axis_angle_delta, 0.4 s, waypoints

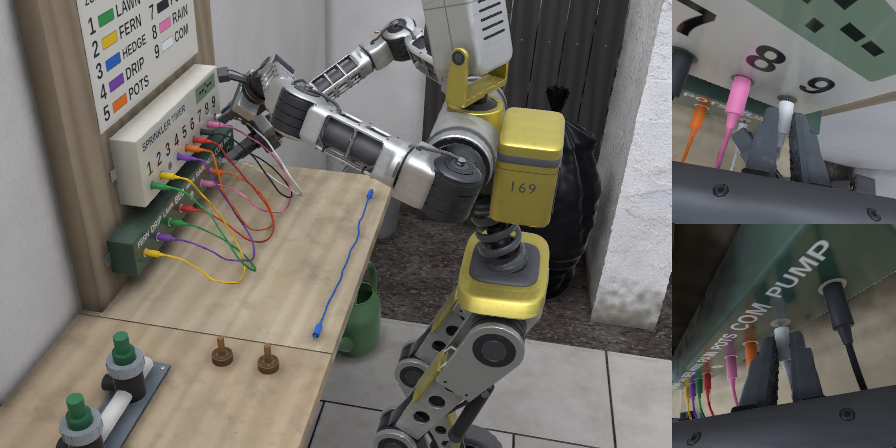R 611 -173 91, 68 53 -51, 4 -72 -70, 11. L 611 -157 209, 71 -26 -65, 4 -91 42, 11. Base. Camera -68 1314 909, 23 -82 -53, -96 -27 0

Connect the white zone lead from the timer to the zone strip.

right position: 1.6 0.0 0.1; rotation: -0.56 0.60 -0.57 0.4; gripper: 0.0
left position: 1.4 0.3 0.0; rotation: -0.04 -0.82 0.56 0.9; gripper: 0.0
base: 0.0 0.0 0.0
